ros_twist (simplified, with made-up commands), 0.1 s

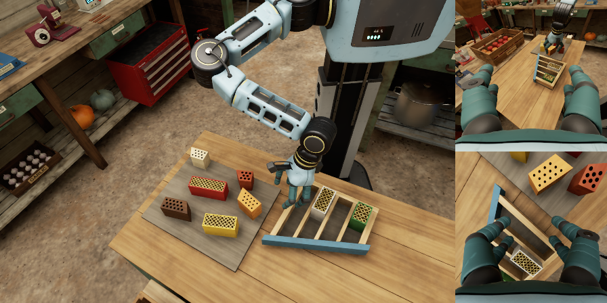R 408 -285 127, 6 -28 -96, -98 -19 0, 62, tips 19 -39 131, 19 39 131, -19 39 131, -19 -39 131. L 516 133 340, 8 -93 -36, -99 -4 -12, 112, tips 19 66 131, 19 -66 131, -19 -66 131, -19 66 131. Base. Camera 830 -352 824, -64 -11 -76, -3 99 -13

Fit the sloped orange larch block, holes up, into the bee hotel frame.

right_twist: {linear: {x: -0.011, y: -0.134, z: -0.007}, angular: {x: 0.34, y: -0.01, z: -1.17}}
right_gripper: {position: 0.062}
right_thumb: {thumb_x: 0.000, thumb_y: 0.000, thumb_z: 0.000}
right_index: {index_x: 0.000, index_y: 0.000, index_z: 0.000}
right_middle: {middle_x: 0.000, middle_y: 0.000, middle_z: 0.000}
right_ring: {ring_x: 0.000, ring_y: 0.000, ring_z: 0.000}
left_twist: {linear: {x: 0.000, y: 0.000, z: 0.000}, angular: {x: 0.00, y: 0.00, z: 0.00}}
left_gripper: {position: 0.112}
left_thumb: {thumb_x: 0.000, thumb_y: 0.000, thumb_z: 0.000}
left_index: {index_x: 0.000, index_y: 0.000, index_z: 0.000}
left_middle: {middle_x: 0.000, middle_y: 0.000, middle_z: 0.000}
left_ring: {ring_x: 0.000, ring_y: 0.000, ring_z: 0.000}
cmd_vel: {linear: {x: 0.000, y: 0.000}, angular: {z: 0.00}}
